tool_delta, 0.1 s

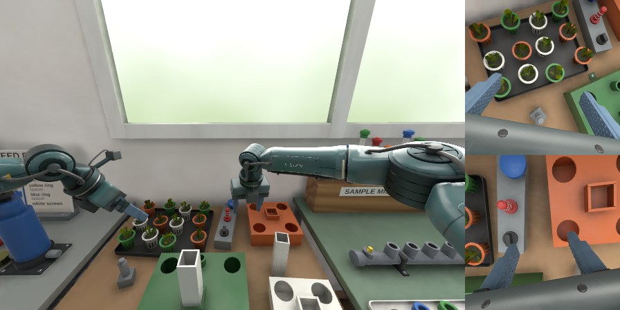R 49 357 454, -3 97 24, 99 0 14, 68. L -285 296 377, 30 85 43, 83 0 -56, 110. Base. Head 0 20. Camera 502, 0 34 94, 100 0 0

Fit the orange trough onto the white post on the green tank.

R516544519499497505500 L500500500 B500500500 E500501
